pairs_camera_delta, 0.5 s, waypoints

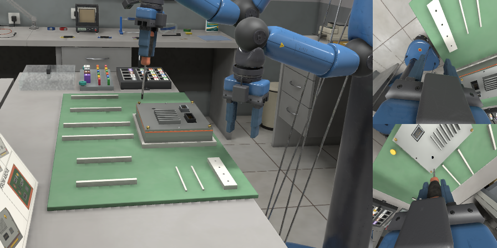R -116 -211 1348, -12 97 20, -36 14 -92, 30. L 133 12 1092, -5 94 35, -88 -20 44, 50. Base. Camera 1342, 5 -94 -34

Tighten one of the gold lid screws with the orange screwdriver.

R: position x=-7 y=+1 z=-4 rotation rx=+10.4 ry=-28.7 rz=-12.4 grip=-29 | L: position x=+2 y=+2 z=-2 rotation rx=-0.3 ry=-0.1 rz=+0.1 | base forward=+0 left=+0 turn_left=+0.0
